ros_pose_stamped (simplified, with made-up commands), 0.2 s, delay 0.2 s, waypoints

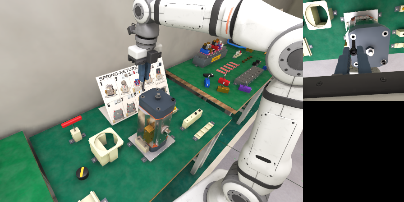R 497 110 1121, 0 0 -100, 16 -99 0, 12. Base. Camera 59 390 1451, 61 -46 -65, -54 -84 8
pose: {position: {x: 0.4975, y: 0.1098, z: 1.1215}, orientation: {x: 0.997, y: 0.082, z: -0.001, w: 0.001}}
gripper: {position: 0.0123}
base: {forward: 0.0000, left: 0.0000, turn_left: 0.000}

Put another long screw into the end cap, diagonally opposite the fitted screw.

pose: {position: {x: 0.4967, y: 0.1103, z: 1.1152}, orientation: {x: 0.996, y: 0.090, z: -0.001, w: 0.001}}
gripper: {position: 0.0079}
